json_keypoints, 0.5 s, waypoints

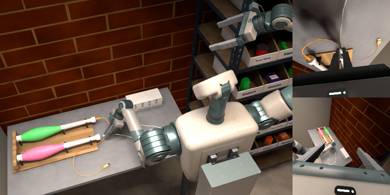R 315 -111 869, 58 59 -56, 77 -62 16, 128. L 586 390 64, 0 55 -83, -100 0 0, 11. Base. Camera -588 459 1600, 66 -19 -73, -30 -95 -2
{"right": {"points": [245.3, -181.4, 935.9, 258.3, -65.5, 856.6, 372.5, -156.6, 880.4]}, "left": {"points": [586.4, 324.3, 163.7, 570.8, 390.4, 63.6, 601.7, 390.4, 63.6]}, "base": [0.0, 0.0, 0.000]}

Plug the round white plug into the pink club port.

{"right": {"points": [245.6, -181.1, 935.9, 258.6, -65.3, 856.6, 372.8, -156.3, 880.4]}, "left": {"points": [588.0, 335.0, 165.1, 577.3, 400.3, 64.5, 597.3, 400.5, 64.4]}, "base": [0.0, 0.1, 0.000]}
